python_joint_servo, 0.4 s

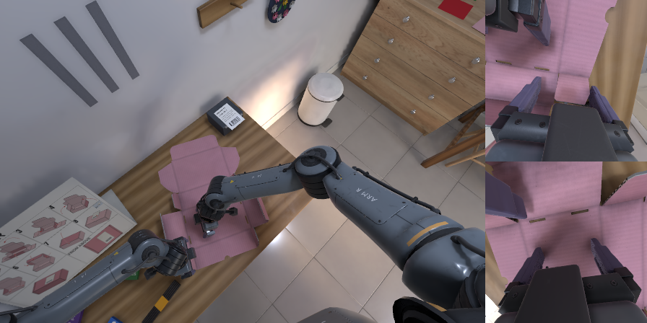R joints 51 5 -107 66 -39 -18 55, 364 79 18, 2 30 -95, 100 -6 0, 94. L joints 40 39 -93 102 -59 -44 48, 268 166 52, 0 0 -100, -100 6 0, 94. Torso joints 579. Base. Camera 212 -21 927, 34 -14 -93, -38 -93 0
right.servo_j([0.886, 0.083, -1.859, 1.155, -0.680, -0.322, 0.963])
right.gripper.move(0.094)
left.servo_j([0.701, 0.688, -1.622, 1.787, -1.026, -0.759, 0.839])
left.gripper.move(0.094)
torso.move(0.579)
base.move(0.000, 0.000, 0.000)

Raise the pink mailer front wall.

right.servo_j([0.881, 0.080, -1.863, 1.141, -0.672, -0.317, 0.955])
left.servo_j([0.745, 0.675, -1.577, 1.798, -1.123, -0.727, 0.902])
